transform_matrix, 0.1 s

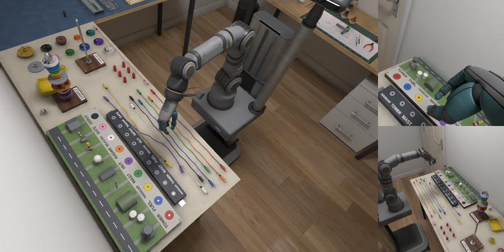R 506 104 285, -4 25 -97, 99 15 0, 6, tips 13 26 104, 13 53 105, 5 37 63. Base. Camera 805 411 987, -43 -33 -84, -75 65 13
matrix: -0.140 0.989 -0.039 0.506 0.956 0.145 0.254 0.104 0.257 -0.001 -0.966 0.285; gripper: 0.006; thumb: 0.013 0.026 0.104; index: 0.013 0.053 0.105; middle: 0.005 0.037 0.063
base: 0.000 0.000 0.000

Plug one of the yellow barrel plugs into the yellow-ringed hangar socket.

matrix: -0.140 0.989 -0.039 0.506 0.956 0.145 0.254 0.104 0.257 -0.002 -0.966 0.259; thumb: 0.012 0.026 0.104; middle: 0.005 0.037 0.062
